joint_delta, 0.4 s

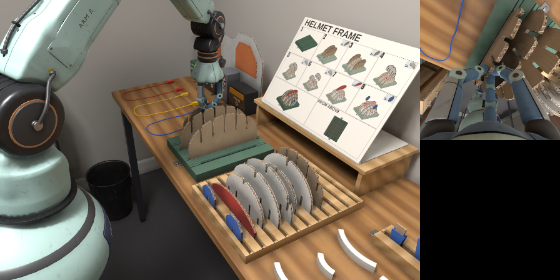R joints -28 38 89 -3 47 118, 472 264 111, -3 1 -100, 3 -100 -1, 0, tips 0 -11 146, 4 4 146, -6 4 145. Torso joints 291. Base. Camera 34 -594 587, 39 75 -53, 88 -47 -1

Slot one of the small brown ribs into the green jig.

R488488554457418545528t500525483i472482472m528482474 B500500500
